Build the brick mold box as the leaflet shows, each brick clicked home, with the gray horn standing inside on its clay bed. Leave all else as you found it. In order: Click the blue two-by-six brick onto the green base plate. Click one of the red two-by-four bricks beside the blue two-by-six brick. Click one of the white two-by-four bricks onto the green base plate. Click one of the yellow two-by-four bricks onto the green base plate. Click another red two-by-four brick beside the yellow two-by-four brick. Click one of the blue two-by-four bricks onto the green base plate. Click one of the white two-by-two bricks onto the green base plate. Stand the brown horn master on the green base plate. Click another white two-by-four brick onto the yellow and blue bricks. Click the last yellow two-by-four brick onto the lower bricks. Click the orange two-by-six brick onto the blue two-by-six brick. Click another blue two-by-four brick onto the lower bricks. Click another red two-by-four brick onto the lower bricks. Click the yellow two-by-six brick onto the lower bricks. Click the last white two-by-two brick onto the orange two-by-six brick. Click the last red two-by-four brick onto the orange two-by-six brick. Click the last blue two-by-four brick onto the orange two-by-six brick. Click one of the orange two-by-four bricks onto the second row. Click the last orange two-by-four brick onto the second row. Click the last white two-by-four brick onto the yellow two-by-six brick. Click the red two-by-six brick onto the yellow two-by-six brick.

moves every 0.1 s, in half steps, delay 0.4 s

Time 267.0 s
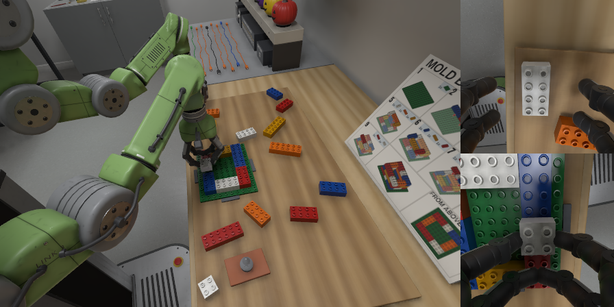C546 R470623367500600500401500483024t518481645i518521646m482505640r482495640e440577298 L451625447500600500598500520077t519546646i518454647m482454647r482545647e409578385

hold
Rm500515502r500485502
Rm500514501r500486501
Rm500512500r500488500
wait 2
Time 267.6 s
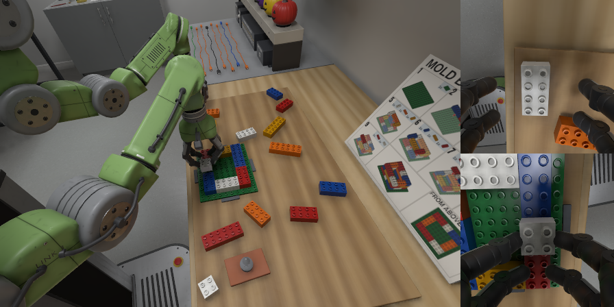C546 R470623367500600500401500483024t518481645i518521646m482515645r482485645e440577298 L451625447500600500598500520077t519546646i518454647m482454647r482545647e409578385

hold
hold
R499504502 Lt500495500i500506500m500505500r500495500
R499512504 Lt500489500i500511500m500511500r500489500
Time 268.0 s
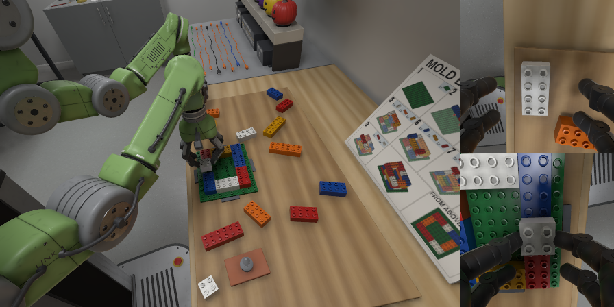C546 R470623367500600500401500483024t518481645i518521646m482531646r482470646e440577298 L451625447500600500598500520077t519546646i518454647m482454647r482545647e409578385

R501512504 Lt500488500i500512500m500512500r500488500
R500506500 Lt500496500i500507500m500507500r500493500
R500502498 Lt500484497i500524495m500523495r500477495
R497504497 Lt500498500i500503500m500502500r500498500
R498502499 Lt500488498i500516497m500516497r500484497
